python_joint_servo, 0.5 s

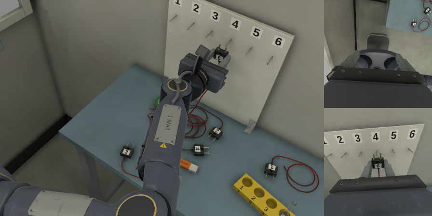R joints 71 51 76 97 -160 23 92, 659 -418 291, 99 -6 -15, -6 -100 2, 34. L joints -49 12 1 88 -13 95 51, 306 21 394, 0 0 -100, 0 -100 0, 110. Torso joints 510. Camera 8 -596 853, 57 30 -77, 51 -86 4
right.servo_j([1.232, 0.896, 1.325, 1.688, -2.798, 0.409, 1.599])
right.gripper.move(0.034)
left.servo_j([-0.856, 0.217, 0.020, 1.536, -0.226, 1.660, 0.887])
left.gripper.move(0.110)
torso.move(0.510)

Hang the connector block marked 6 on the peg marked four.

right.servo_j([1.220, 0.913, 1.329, 1.672, -2.780, 0.411, 1.566])
right.gripper.move(0.000)
left.servo_j([-0.856, 0.218, 0.020, 1.538, -0.227, 1.658, 0.888])
torso.move(0.511)
